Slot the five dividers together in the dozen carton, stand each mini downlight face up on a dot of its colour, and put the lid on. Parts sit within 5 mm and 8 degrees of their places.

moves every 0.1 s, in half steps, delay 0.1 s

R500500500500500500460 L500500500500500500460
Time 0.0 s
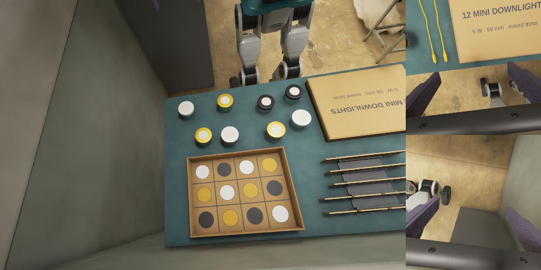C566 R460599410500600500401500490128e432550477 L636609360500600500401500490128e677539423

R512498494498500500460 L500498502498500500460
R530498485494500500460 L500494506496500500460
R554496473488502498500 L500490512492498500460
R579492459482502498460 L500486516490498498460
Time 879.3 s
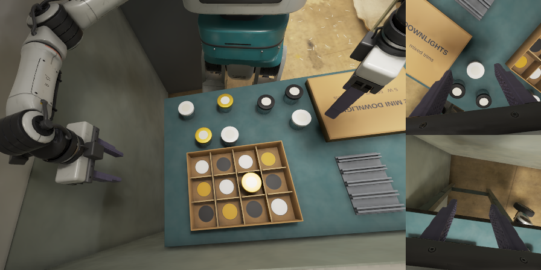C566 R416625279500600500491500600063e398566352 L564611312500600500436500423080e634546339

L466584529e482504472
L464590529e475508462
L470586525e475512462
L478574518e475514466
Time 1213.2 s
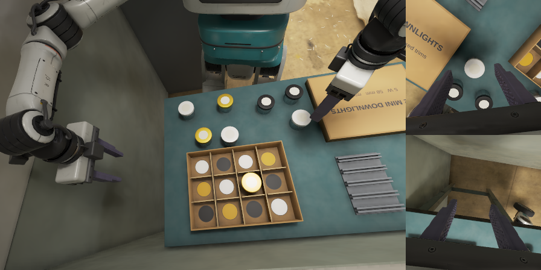C566 R416625279500600500491500600063e398566352 L560622316501600500436500423080e632547335

L480574518e477512470
L488556510e484514478
L494538504
L498520502
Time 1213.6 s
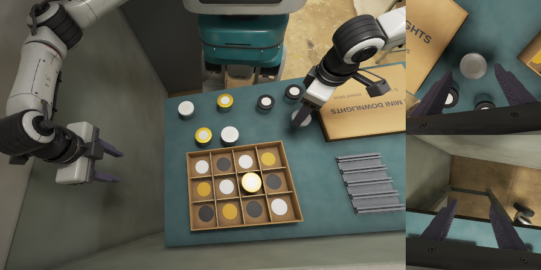C566 R416625279500600500491500600063e398566351 L555638320501600500436500423080e626550328

hold
L500500500
hold
hold
hold
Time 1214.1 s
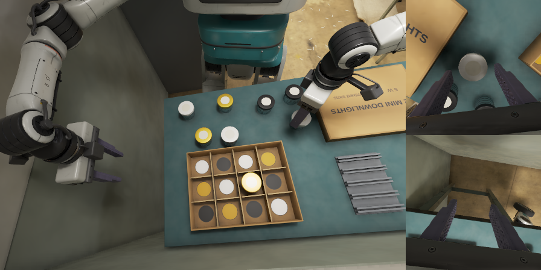C566 R416625279500600500491500600063e398566352 L555641320500600500436500423080e626551327

L504484496
L510466490
L518448486
L524430482
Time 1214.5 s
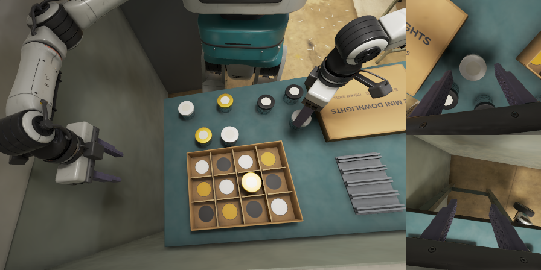C566 R416625279500600500491500600063e398566352 L556636318500600500436500423080e628550329

L530414475
L532406473e521484536
L530412475e512482528
L524424480e506486518
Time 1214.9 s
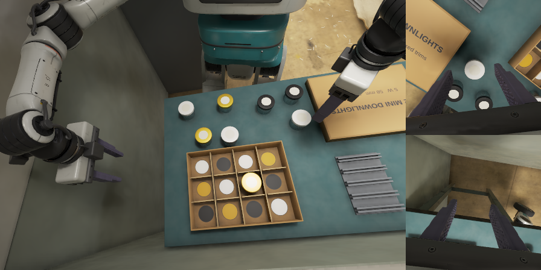C566 R416625279500600500491500600063e398566352 L563617313499600500436499423080e634548337

L518444484e504490510
L514464490
L508484494
L502496498
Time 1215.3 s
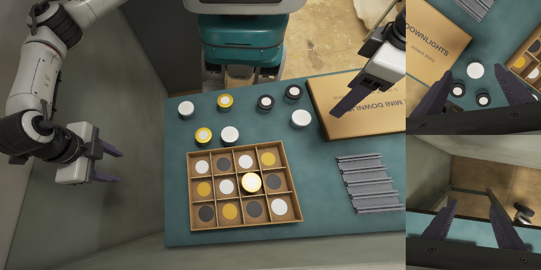C566 R416625279500600500491500600063e398566352 L566606310500600500436500423080e635546340

hold
hold
L494514504
L486532510
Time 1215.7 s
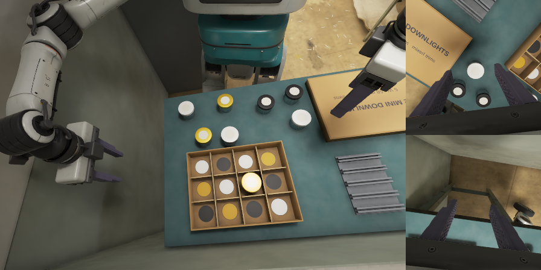C566 R416625279500600500491500600063e398566352 L566606310500600500436500423080e635546340

L478554518
L470572525
L466584529e477504470
L464590529e473502464
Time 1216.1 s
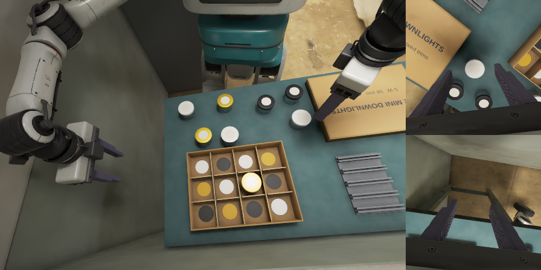C566 R416625279500600500491500600063e398566352 L561619315500600500436500423080e633547337

L470586525e475510464
L480574518e477516468
L488556510e486514478
L494540506
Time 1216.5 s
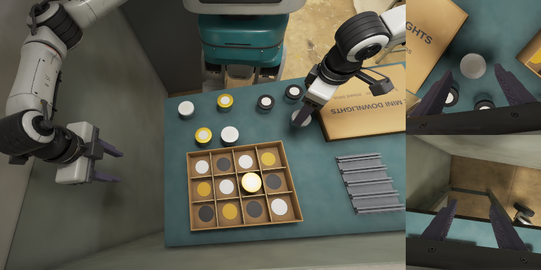C566 R416625279500600500491500600063e398566351 L555637319501600500436500423080e627549329

L498520502
hold
hold
L506484496
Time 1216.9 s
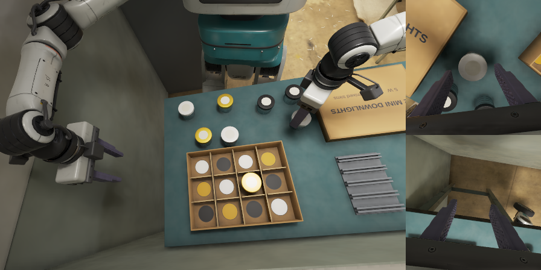C566 R416625279500600500491500600063e398566351 L555641320500600500436500423080e626550327

L512468490
L518448484
L524430482
L528412476
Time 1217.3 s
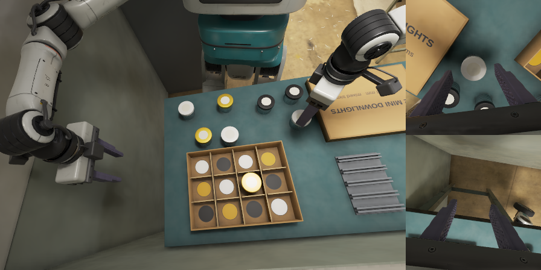C566 R416625279500600500491500600063e398566352 L558632317500600500436500423080e629550331

L532406473e521484536
L530412475e512482528
L526424480
L518444486
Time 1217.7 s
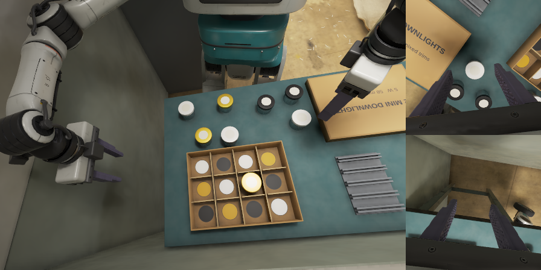C566 R416625279500600500491500600063e398566352 L564613312499600500436499423080e634547339

L512464490
L506482494
hold
hold
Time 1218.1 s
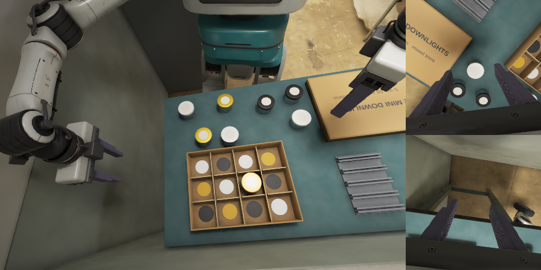C566 R416625279500600500491500600063e398566352 L566606310500600500436500423080e635546341

hold
L494516506
L486534512
L478554516
L470570523
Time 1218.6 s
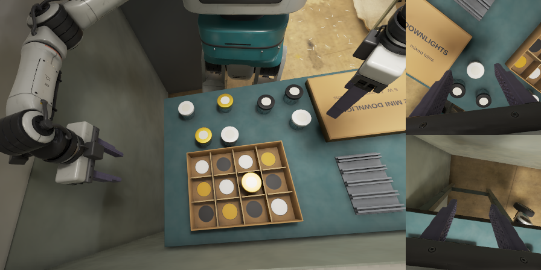C566 R416625279500600500491500600063e398566352 L565609311500600500436500423080e634546340

L466584529e480502472
L467592531e471502464
L472586524
L478574518
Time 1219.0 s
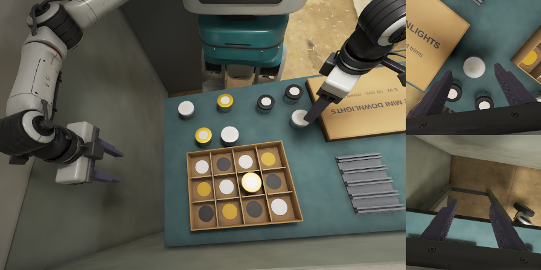C566 R416625279500600500491500600063e398566351 L558627317501600500436500423080e630547333

L488556510
L494538504
L498520502
hold
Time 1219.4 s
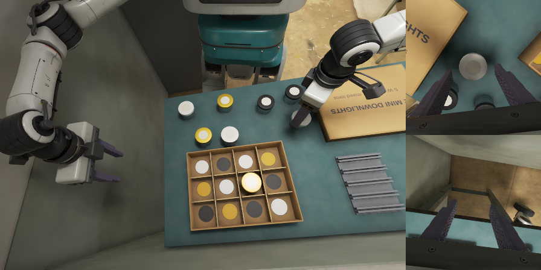C566 R416625279500600500491500600063e398566351 L555640320500600500436500423080e626550327

hold
hold
hold
L506484494
L512468490
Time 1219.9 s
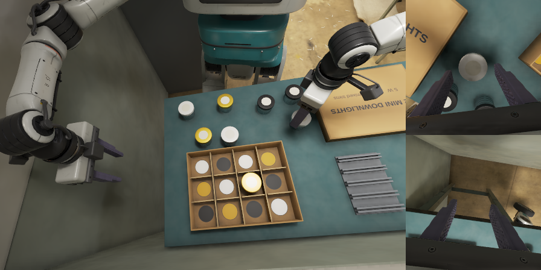C566 R416625279500600500491500600063e398566352 L555641320500600500436500423080e626551327

L518448486
L524430482e523482536
L528414476
L532406473
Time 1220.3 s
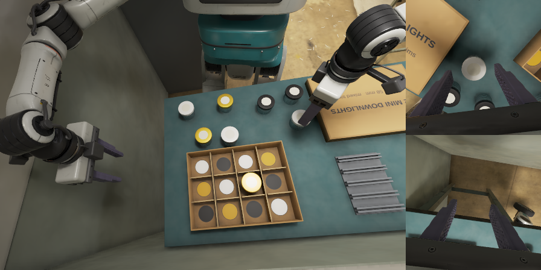C566 R416625279500600500491500600063e398566352 L559630317500600500436500423080e631549333

L530412475
L526424480
L518444484
L512464490
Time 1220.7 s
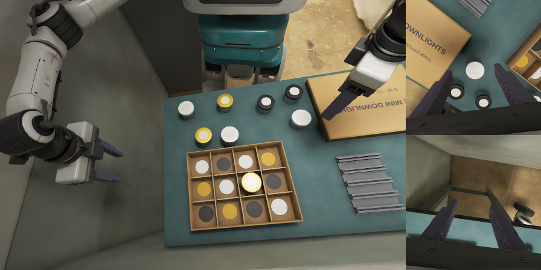C566 R416625279500600500491500600063e398566352 L565611312499600500436499423080e635547340

L506484496
L502494498
hold
hold
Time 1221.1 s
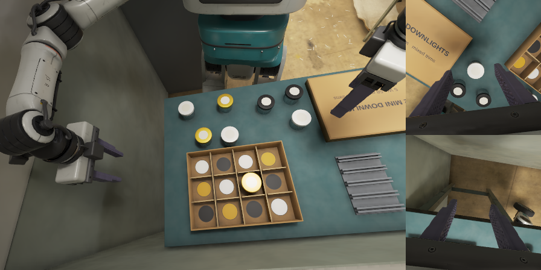C566 R416625279500600500491500600063e398566352 L566606310500600500436500423080e635546340

L494516504e496494498
L486534510
L478554518
L472572524
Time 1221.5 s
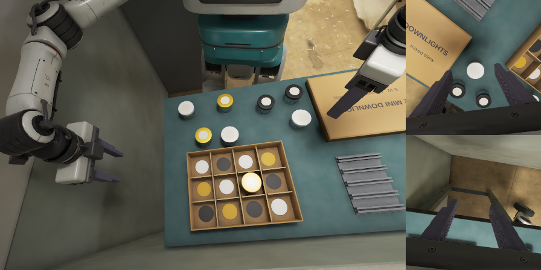C566 R416625279500600500491500600063e398566351 L565609311500600500436500423080e634546340

L466586529
L464590529e471504462
L470586525e475506464
L480574518e475514468
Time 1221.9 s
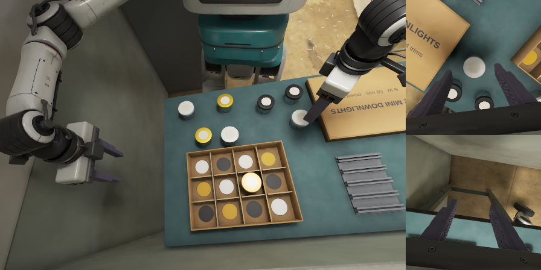C566 R416625279500600500491500600063e398566351 L558627317501600500436500423080e630547333

L488556510
L494538504
L498520502e498516494
hold
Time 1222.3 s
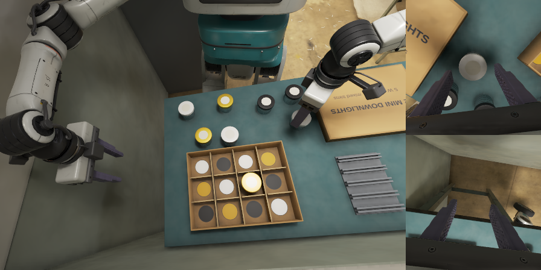C566 R416625279500600500491500600063e398566351 L555640320500600500436500423080e626550327

hold
hold
hold
L504484496
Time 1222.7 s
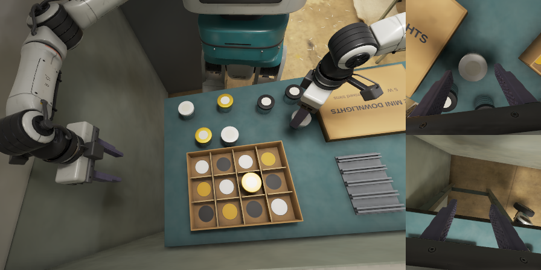C566 R416625279500600500491500600063e398566352 L555641320500600500436500423080e626551327

L510466490
L518448484
L524430480
L530414477
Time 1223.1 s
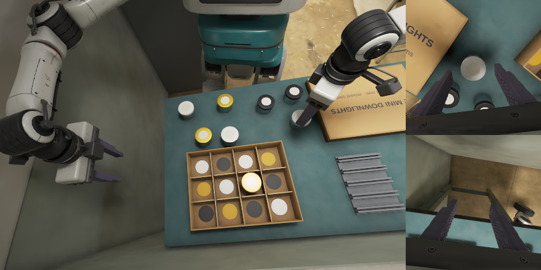C566 R416625279500600500491500600063e398566352 L558632317500600500436500423080e629550331

L532406473
L530412475e512484526
L526424480502500498500e506482518
L520444486e502486510
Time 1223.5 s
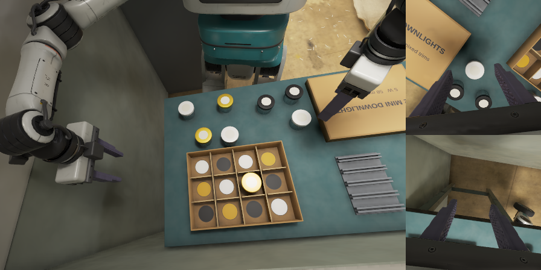C566 R416625279500600500491500600063e398566352 L564613312499600500436500423080e634548338

L512464490
L506484494
L502496498
hold
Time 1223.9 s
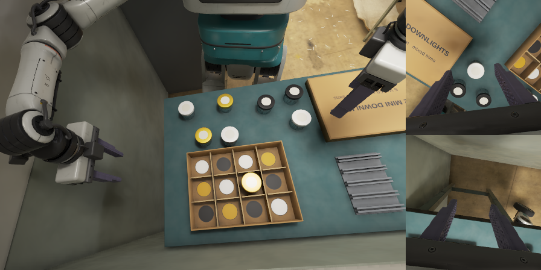C566 R416625279500600500491500600063e398566352 L566606310500600501436501423080e635546340

hold
L494514504
L486532510
L478554518
L470572525
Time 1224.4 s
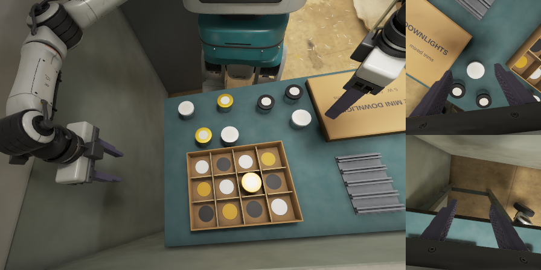C566 R416625279500600500491500600063e398566352 L564611312500600500436501423080e634546339

L466586529
L464590529e477504466
L470584525e475506466
L478574518e481512470
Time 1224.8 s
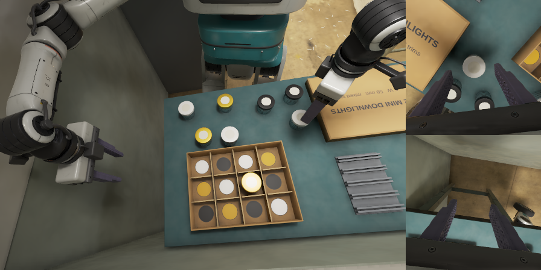C566 R416625279500600500491500600063e398566352 L557629318501600501436501423080e630548333

L488556510
L494538504
L498520502
hold
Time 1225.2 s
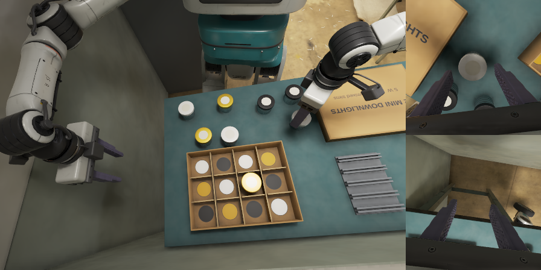C566 R416625279500600500491500600063e398566351 L555641320501600501436501423080e626551327

L500500500
hold
L500496498
L504484496
L510468492
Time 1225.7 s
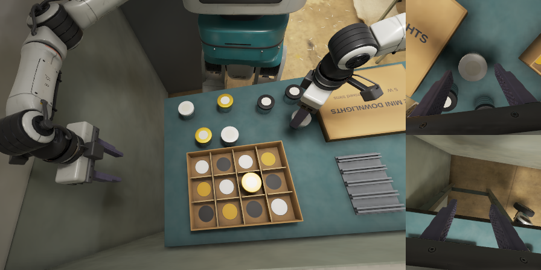C566 R416625279500600500491500600063e398566352 L555641320500600500436501423080e626551327

L518448486
L524430480
L530414475e529486540
L532406473500500500500e523484538
